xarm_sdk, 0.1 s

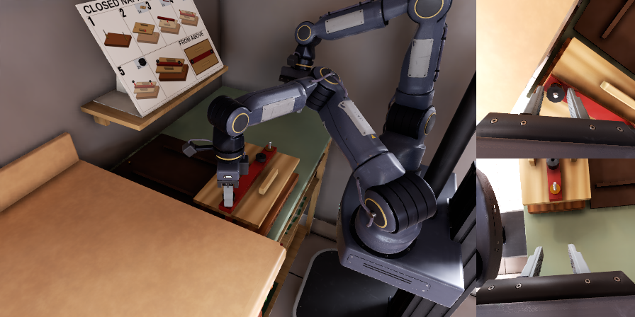R 412 -104 186, 1 34 -94, 100 -2 1, 44. L 429 300 132, 0 0 -100, 44 -90 0, 40. Base. Camera 161 797 680, 35 -71 -61, -89 -45 1
right.set_servo_cartesian([411.6, -104.2, 186.4, 179.7, -19.9, 88.9])
right.set_gripper_position(341)
left.set_servo_cartesian([428.8, 300.0, 131.9, -180.0, -0.2, 26.2])
left.set_gripper_position(312)
base.move(0.0, 0.0, 0.0)

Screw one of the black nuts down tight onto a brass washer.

right.set_servo_cartesian([411.6, -104.3, 186.5, 179.7, -19.9, 88.9])
left.set_servo_cartesian([428.8, 300.1, 132.2, -180.0, -0.1, 26.1])
left.set_gripper_position(281)
